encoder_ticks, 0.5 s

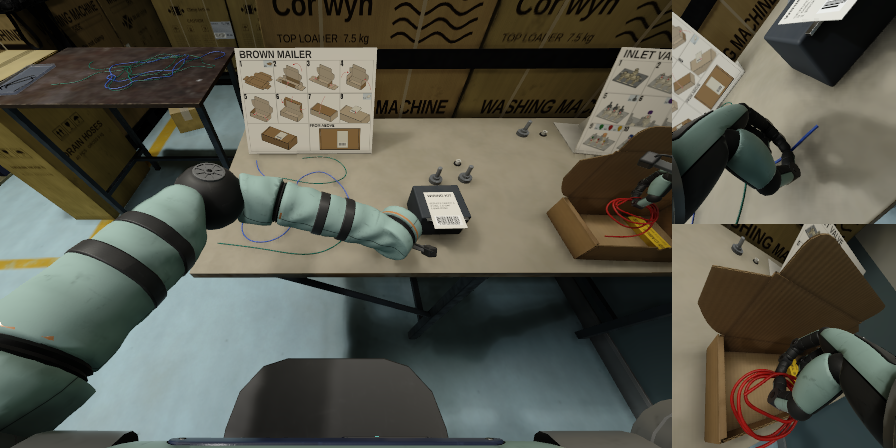R joints 107 104 -125 92 87 -53 80, 447 -618 1032, 0 1 -100, 69 -73 -1, 0, tips 14 30 91, 18 43 92, 5 38 52. L joints 85 10 -90 87 70 -94 130, 439 -118 895, -1 1 -100, -100 7 1, 0, tips 15 -32 91, 16 -43 91, 5 -38 52. Torso joints 292. Base. Head 0 49. Camera 110 -4 1412, 60 0 -80, 0 -100 0
3267,3233,627,3089,3032,1442,2959,0,14,30,91,18,43,92,5,38,52,3018,2157,1022,3039,2844,980,3527,0,15,-32,91,16,-43,91,5,-38,52,292,0,0,2048,2048,2604

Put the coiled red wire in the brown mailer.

3224,3207,629,2978,3100,1513,2835,0,16,37,88,18,37,88,5,37,53,3003,2146,1012,3023,2818,996,3524,0,15,-38,87,17,-37,88,5,-37,53,292,0,0,2048,2048,2604
